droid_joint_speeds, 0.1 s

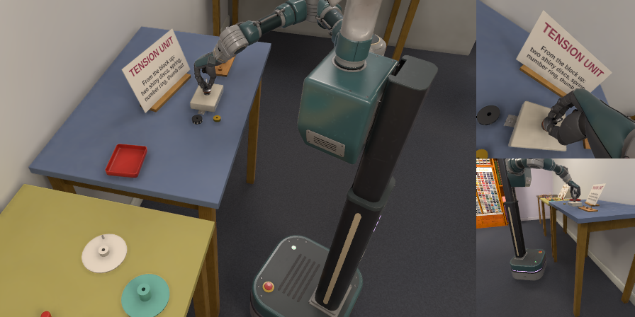R joints 89 46 -99 113 50 -68 74, 556 -95 949, -1 0 -100, 100 6 -1, 9, tips 15 34 124, 24 56 126, 6 59 125, -10 40 65, -21 39 59. Torso joints 701. Base. Camera -176 835 1798, 37 -59 -72, -84 -55 1

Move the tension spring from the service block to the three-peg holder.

[0.22, 0.00, -0.08, 0.03, 0.17, -0.02, 0.00, 1.00, 0.000, 0.000, 0.000, 0.000, 0.000, 0.000, 0.000, 0.000, 0.000, 0.000, 0.000, -0.009, -0.001, 0.000, -0.014, 0.019, 0.000, 0.000, 0.00]
